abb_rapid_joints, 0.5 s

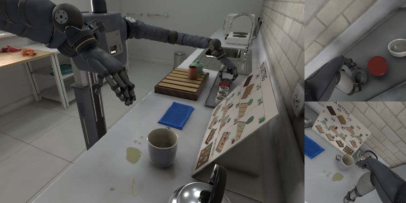R joints 34 123 -31 129 101 -45 26, 387 -412 1125, 0 0 -100, 100 0 0, 96, tips 15 -12 123, 21 106 124, 4 106 125, -13 107 122, -28 104 102. L joints 66 52 -68 76 61 -55 25, 671 363 933, 0 0 -100, -100 2 0, 44, tips 15 -18 124, 24 -77 126, 6 -75 125, -10 -40 63, -21 -39 57. Torso joints 715. Base. Camera 681 -808 1364, -35 80 -48, 92 40 0
T_ROB_R: MoveAbsJ [34.3,123.3,-30.6,129.1,100.6,-44.9,26.1], vmax, fine, tool0;
T_ROB_R: g_MoveTo 96.0;
T_ROB_R: Set_thumb [14.9,-12.1,123.1];
T_ROB_R: Set_index [21.1,105.7,124.2];
T_ROB_R: Set_middle [3.9,106.3,125.3];
T_ROB_R: Set_ring [-12.5,106.7,121.6];
T_ROB_R: Set_little [-28.2,104.4,102.2];
T_ROB_L: MoveAbsJ [66.1,52.3,-67.6,76.5,60.6,-55.2,25.2], vmax, fine, tool0;
T_ROB_L: g_MoveTo 43.7;
T_ROB_L: Set_thumb [15.3,-17.6,124.4];
T_ROB_L: Set_index [23.5,-77.3,125.8];
T_ROB_L: Set_middle [5.9,-75.3,124.6];
T_ROB_L: Set_ring [-10.0,-39.9,62.5];
T_ROB_L: Set_little [-20.9,-39.3,56.5];
Set_torso [715.2];
Set_base [0.0,0.0,0.0];

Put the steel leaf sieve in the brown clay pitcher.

T_ROB_R: MoveAbsJ [34.6,123.4,-30.9,129.2,100.8,-44.9,25.9], vmax, fine, tool0;
T_ROB_R: Set_thumb [14.9,-12.0,123.1];
T_ROB_L: MoveAbsJ [67.9,53.7,-66.6,79.6,61.3,-58.8,25.7], vmax, fine, tool0;
T_ROB_L: g_MoveTo 28.7;
T_ROB_L: Set_thumb [15.9,-25.6,123.1];
T_ROB_L: Set_index [22.9,-73.2,125.1];
T_ROB_L: Set_middle [6.0,-73.3,124.5];
T_ROB_L: Set_ring [-10.0,-40.4,58.6];
T_ROB_L: Set_little [-21.1,-40.2,52.7];
